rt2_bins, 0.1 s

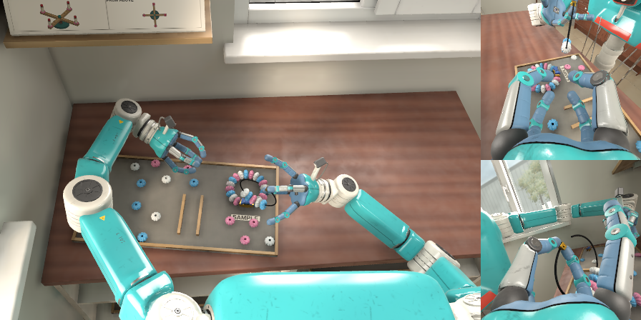R 389 74 199, -18 92 35, 39 40 -83, 6, tips 0 -9 123, 75 0 122, 0 10 123, -75 0 122. L 501 251 154, -41 -84 -35, -72 6 69, 33, tips 0 23 123, 23 0 123, 0 -23 123, -23 0 123. Base. Camera -138 196 1080, 57 -5 -82, -3 -100 4

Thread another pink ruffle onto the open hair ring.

0 128 128 128 128 128 128 255 128 128 128 128 128 128 128 128 128 128 128 128 137 142 119 155 119 134 188 128 128 128 128 128 128 128 128 128 128 128 128 128 128 128
